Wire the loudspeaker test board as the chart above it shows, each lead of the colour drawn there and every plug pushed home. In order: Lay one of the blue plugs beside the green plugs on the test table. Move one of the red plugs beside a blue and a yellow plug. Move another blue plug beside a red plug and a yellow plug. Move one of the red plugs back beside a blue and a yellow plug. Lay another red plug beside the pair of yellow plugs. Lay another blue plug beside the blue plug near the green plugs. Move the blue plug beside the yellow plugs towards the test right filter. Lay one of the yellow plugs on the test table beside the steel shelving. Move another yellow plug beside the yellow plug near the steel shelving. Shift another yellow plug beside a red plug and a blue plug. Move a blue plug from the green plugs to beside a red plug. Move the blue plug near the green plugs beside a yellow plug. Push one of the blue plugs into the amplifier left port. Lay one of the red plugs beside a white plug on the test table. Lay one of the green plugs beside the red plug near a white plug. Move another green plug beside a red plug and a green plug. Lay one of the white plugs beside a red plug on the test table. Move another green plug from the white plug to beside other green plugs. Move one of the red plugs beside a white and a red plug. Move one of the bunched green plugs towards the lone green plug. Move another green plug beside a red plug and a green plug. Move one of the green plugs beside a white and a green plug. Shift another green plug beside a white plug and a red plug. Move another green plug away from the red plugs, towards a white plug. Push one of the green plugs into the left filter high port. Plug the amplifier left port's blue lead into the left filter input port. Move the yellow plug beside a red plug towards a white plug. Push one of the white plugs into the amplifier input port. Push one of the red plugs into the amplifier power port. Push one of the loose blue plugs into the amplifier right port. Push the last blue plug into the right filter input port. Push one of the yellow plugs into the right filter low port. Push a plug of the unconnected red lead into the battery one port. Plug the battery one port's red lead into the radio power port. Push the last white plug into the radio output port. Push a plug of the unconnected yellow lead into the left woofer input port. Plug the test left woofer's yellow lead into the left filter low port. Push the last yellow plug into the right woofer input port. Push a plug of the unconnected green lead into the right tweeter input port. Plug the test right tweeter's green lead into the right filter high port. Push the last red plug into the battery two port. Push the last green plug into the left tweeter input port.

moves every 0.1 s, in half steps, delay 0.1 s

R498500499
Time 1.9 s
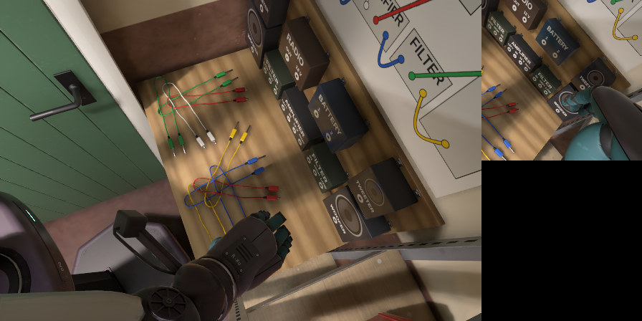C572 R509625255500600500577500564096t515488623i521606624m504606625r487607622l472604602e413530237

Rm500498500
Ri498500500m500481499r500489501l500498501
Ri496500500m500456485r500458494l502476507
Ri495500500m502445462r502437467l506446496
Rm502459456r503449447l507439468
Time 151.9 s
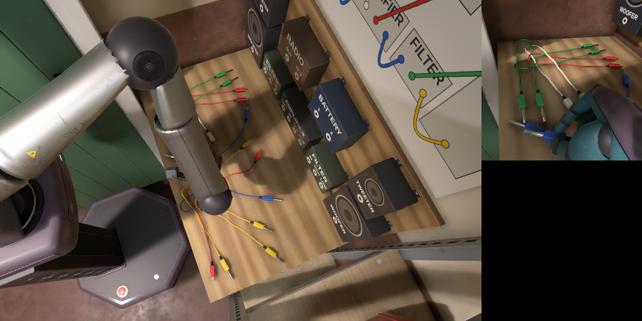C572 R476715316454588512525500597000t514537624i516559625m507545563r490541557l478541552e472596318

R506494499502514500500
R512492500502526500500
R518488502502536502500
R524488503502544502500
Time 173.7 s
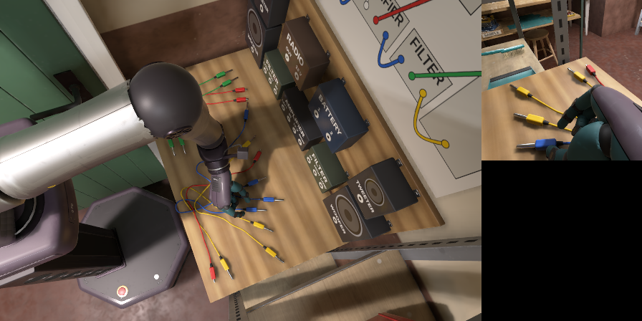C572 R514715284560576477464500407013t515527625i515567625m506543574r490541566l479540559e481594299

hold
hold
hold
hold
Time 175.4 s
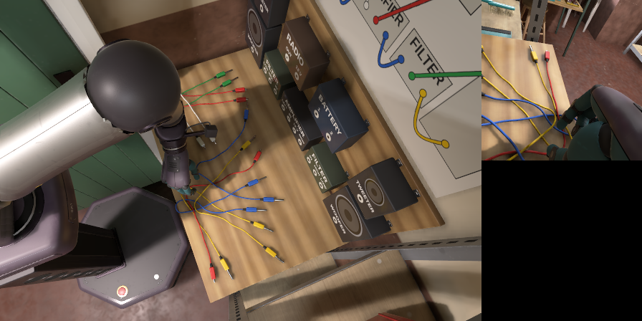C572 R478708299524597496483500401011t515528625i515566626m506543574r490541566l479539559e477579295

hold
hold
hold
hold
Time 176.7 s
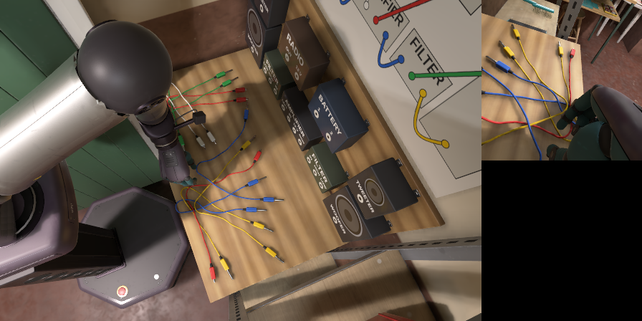C572 R479709306527596509513505401011t515528625i515566626m506543574r490541566l479539559e475578300

R533496537512452482500
R535498538512452482500
R535498538512454482500
R537498540514454482500
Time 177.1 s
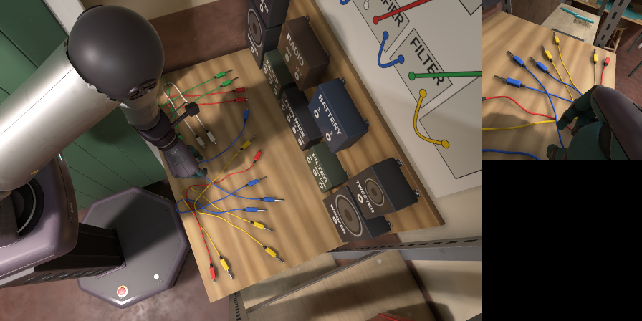C572 R485708313532592522538509408011t515528625i515566626m506543574r490541566l479539559e472576304

R539498541513454484500
R540498543513452484500
R542498543513452484500
R542496545513452484500
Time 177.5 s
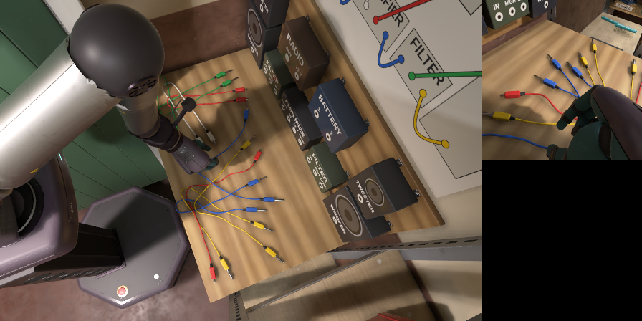C572 R491708320532588536561511421011t515528625i515566626m506543574r490541566l479539559e472577305

R544496546513452484500
R544496546513452486500
R546498546513452486500
R548498547511450488500
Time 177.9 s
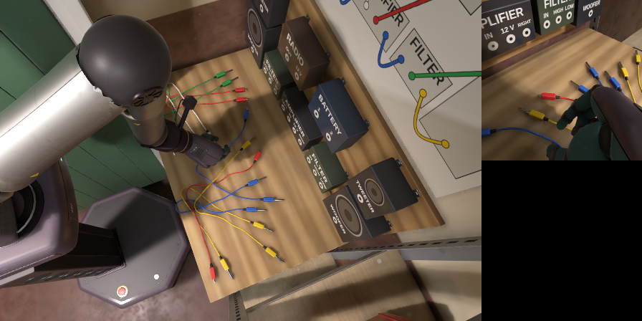C572 R498707329527582550580510440011t515528625i515566626m506543574r490541566l479539559e474579303

R548496547509450488500
R548496547507450487500
R546496546507452487500
R542496541504454489500
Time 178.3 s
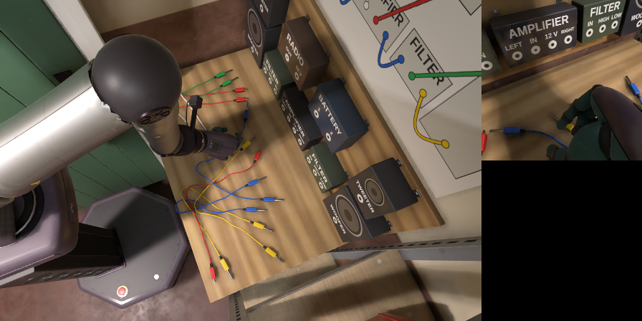C572 R505707337517578560593507464011t515528625i515566626m506543574r490541566l479539559e477581298

R535496536502460488500
R529496526502468490500
R521496519501478494500
R512498511501486496500
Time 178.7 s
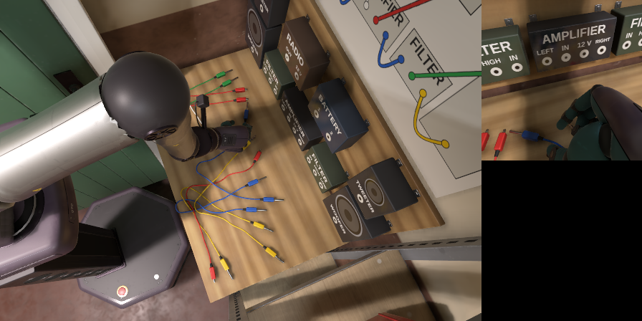C572 R510707343509577564599501485011t515528625i515566626m506543574r490541566l479539559e479583294

hold
hold
hold
hold
R501504506500502500500
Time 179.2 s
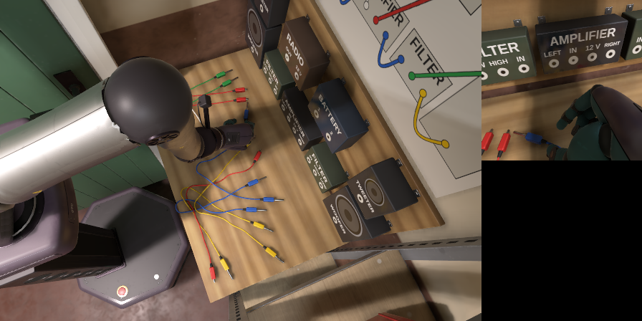C572 R512707344507576564599500489011t515528625i515566626m506543574r490541566l479539559e480584293

R505510515500504500500
R510524531500506500500
R515536544500508500500
R517544555500510500500
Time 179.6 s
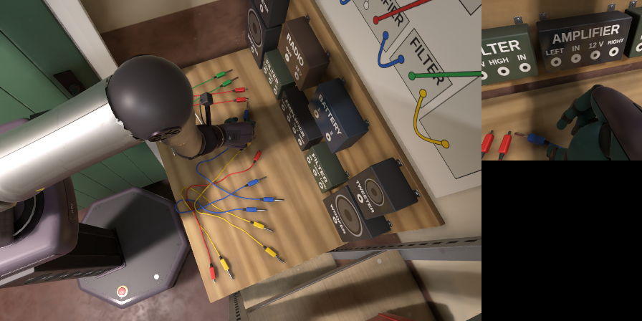C572 R513709347508576564599501487011t515528625i515566626m506543574r490541566l479539559e480585295

R517550555500510500500
R515548548500510500500
R511546535
R506540522
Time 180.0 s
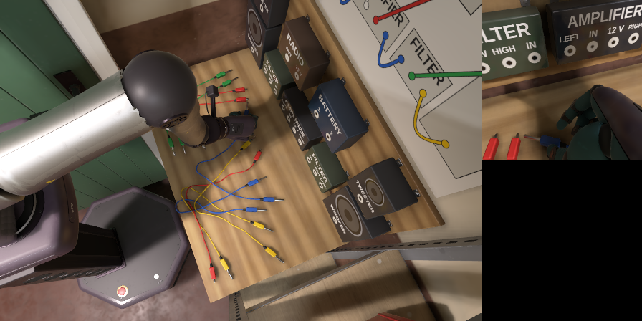C572 R516717355511576563598501482011t515528625i515566626m506543574r490541566l479539559e480593302

R502534511
R499524504
R498516500
hold
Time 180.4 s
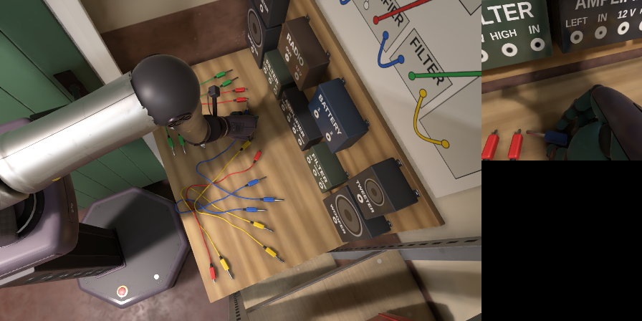C572 R516722358512577563598501481011t515528625i515566626m506543574r490541566l479539559e480599305

hold
hold
Rt499505500i500494500
hold
Rt499506500i500493500
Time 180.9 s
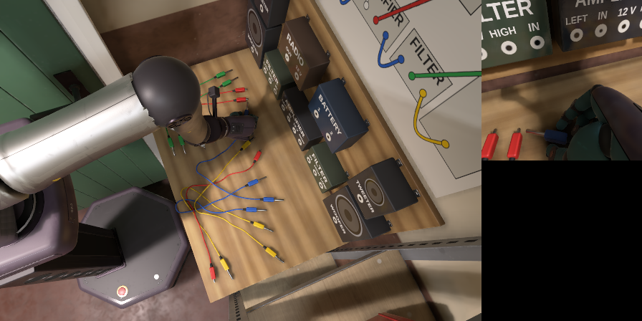C572 R516722358512576563598500481011t516528625i515565626m506543574r490541566l479539559e480600306

Rt499506500i501493500
Rt499506500i501493500
Rt499502499i501493499
Rt499509497i501490496m500500499
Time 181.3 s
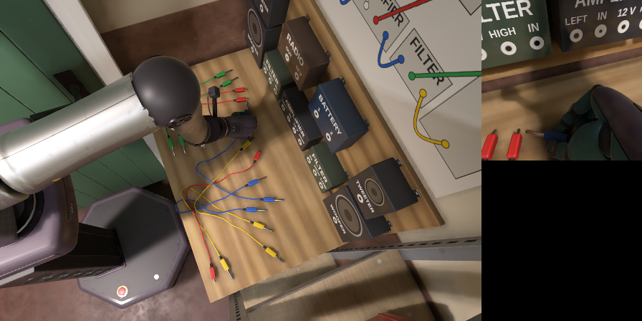C572 R516722357512576563598500481002t516534625i516559627m506543574r490541566l479539559e480600306

Rt501517493i503482492m500500497r500500497l500500498
Rt501524491i504478490
R498496498m500500497r500500497l501500497
R498486498m500500497r500500497l501501497
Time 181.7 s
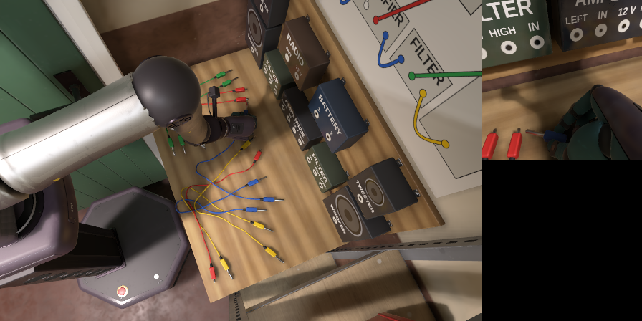C572 R516723358512576563598501481001t516535625i516557626m506543572r490541564l479539558e480600306

R499468494m500500497
R498450491t501516494i503485494m500500497r500500497l500500498
R496446489t501511497i502490497m500500497r500500497l500500498
R496450489m500500497l500500498
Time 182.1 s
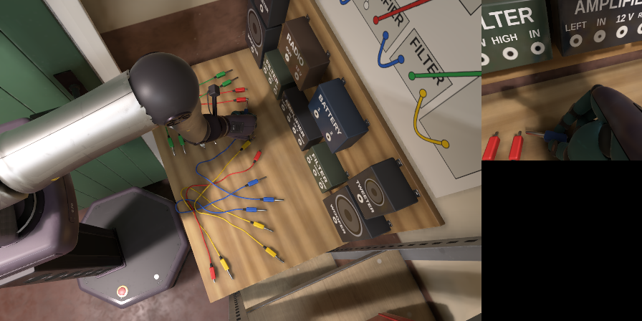C572 R516719357512577563598501481001t516535625i516557626m506544568r490541561l479540555e480597305

R498466491m500500497r500501497l500501498
Rm500500497
hold
Rm500501498r499501499l500501499
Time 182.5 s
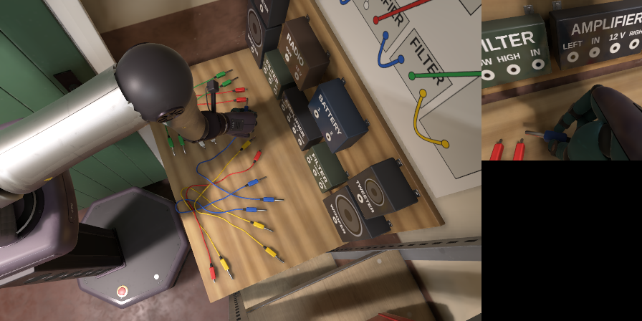C572 R516713356512577563598501481001t516535625i516558626m507544565r490541557l479540552e479591303

hold
hold
R499496496500504498500
R499494494500510498500
R500490492500518500500
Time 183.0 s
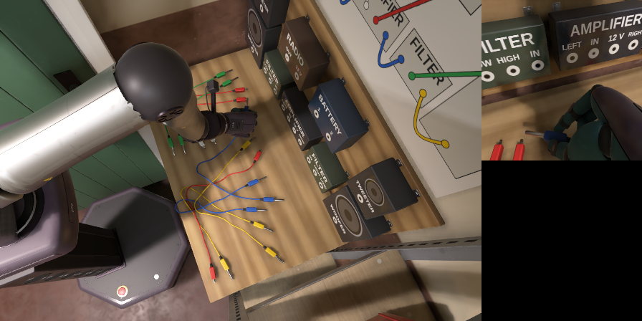C572 R516713356513577563598500480001t516535625i516558626m507545563r490542556l478541551e479591303

R500484490502526500500
R501480486502534500500
R501476484502542498500
R502476482500546500500
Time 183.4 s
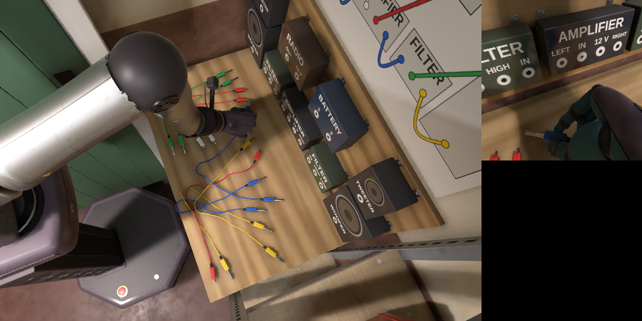C572 R517711354521576561594501467001t516535625i516558626m507545563r490542556l478541551e477589306

R502474482500548500500t502512496i501488495r500501499l500501500
R502474482500548500500t503514495i502486494
R504474482500550498500t502516494i502484494
R504474482500548498500t502518493i503482493
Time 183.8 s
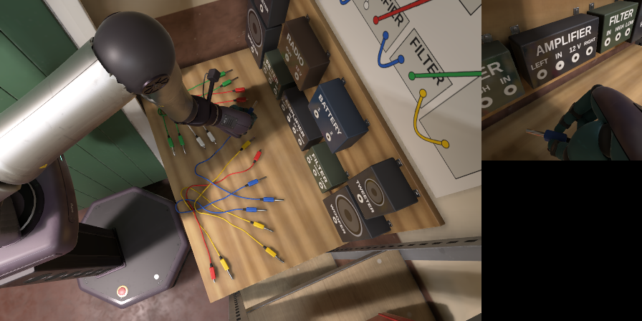C572 R518707351536576554583501444001t517535625i516558626m507545563r490543556l478542551e473586311

R504474482500550500500t502520492i504480492
R502474482500548500500t502521492i504478491
R504474482500548500500t501518494i502480492
R502474482500548500500t502515495i499482493
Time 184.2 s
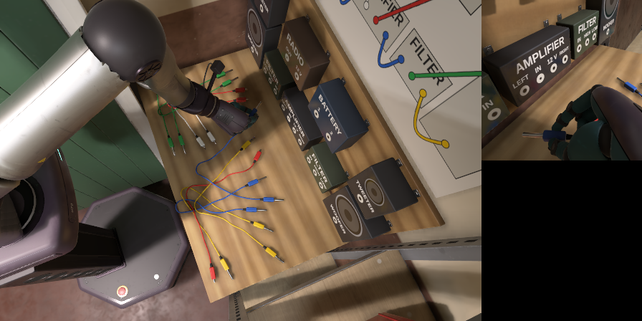C572 R519703348550576543565500424000t516536624i519558626m507545563r490543556l478542551e470584314

R503474484500548498500t502513496i501484494
R507476485500546498500t502512496i502487495
R513478488500542498500t501510497i501489496
R518482493500536500500
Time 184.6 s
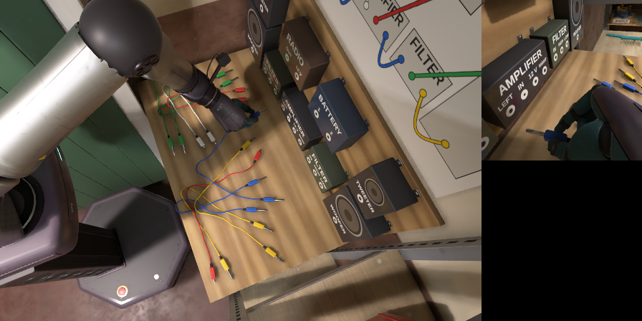C572 R521699346559575529544500410001t517535624i516558626m507545563r490543556l478542551e469584316

R523486499500526500500
R522490502502516500500
R522494504
R514496501500504500500
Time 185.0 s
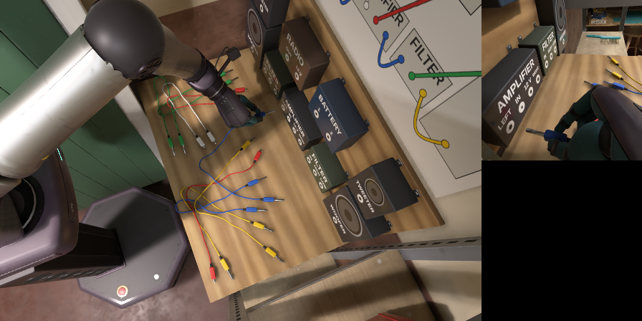C572 R524697346563575521531500405001t517535624i516558626m507545563r490543556l478542551e470586316

R508498500
hold
hold
hold
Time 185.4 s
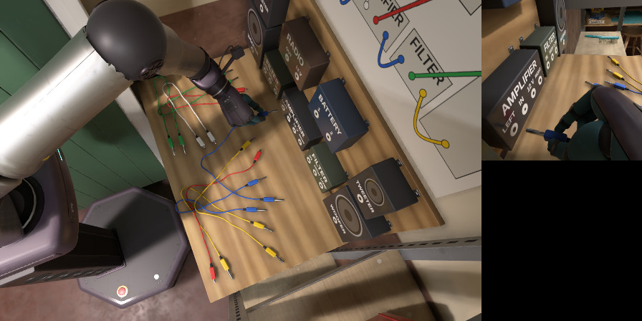C572 R526697346563575520530500405001t517535624i516558626m507545563r490543556l478542551e470586316

R506498499500496502500
R512498500500494502500
R522496504499490504500
R525496505499490504500
R525496505499492504500
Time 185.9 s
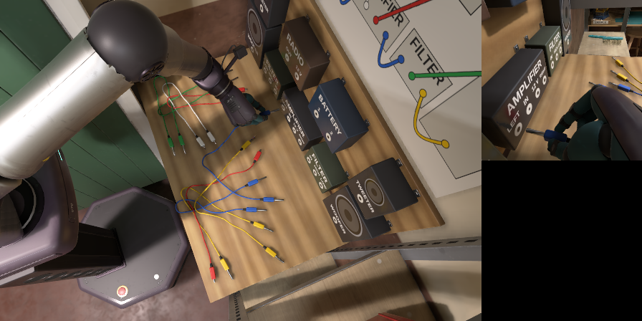C572 R528697347561576522533500406001t517535624i516558626m507545563r490543556l478542551e471586315

R522498504
R517498506
R513498505
hold
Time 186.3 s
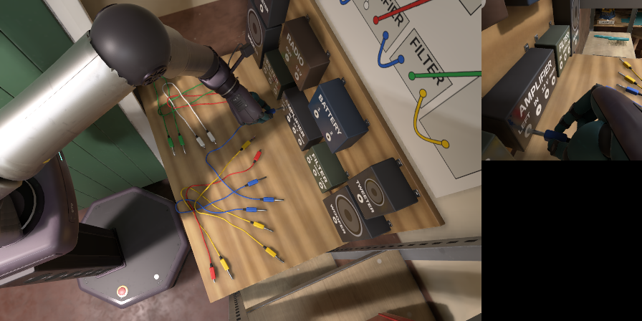C572 R531697348560577523536500407001t517535624i516558626m507545563r490543556l478542551e471587314

hold
hold
hold
R502498498500494500500t500512496i502487496
R506498499500488500500t501517494i503482493
